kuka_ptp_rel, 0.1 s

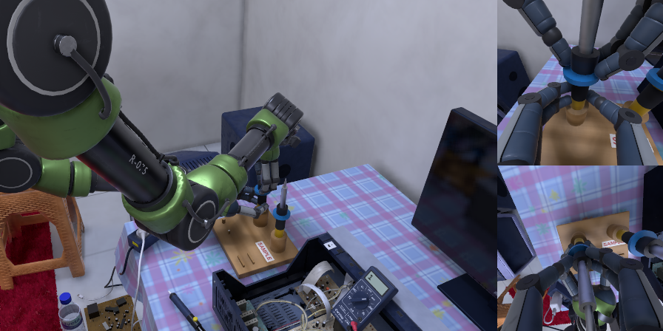R joints -19 25 74 29 -74 128, 626 10 151, 0 -3 -100, -37 -93 3, 19, tips 0 -17 144, 12 16 146, -12 21 147. L joints -16 1 72 88 -38 3, 619 8 91, 91 -22 -34, -23 -97 0, 16, tips 0 15 145, 12 -17 146, -12 -18 146. Torso joints 504. Base. Camera 14 -601 800, 55 61 -57, 76 -65 5

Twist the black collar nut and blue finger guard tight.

R: PTP_REL {A1 -0.88, A2 -0.57, A3 0.79, A4 -4.87, A5 1.66, A6 7.60}
R: GRIP(4.4)
L: GRIP(0.9)
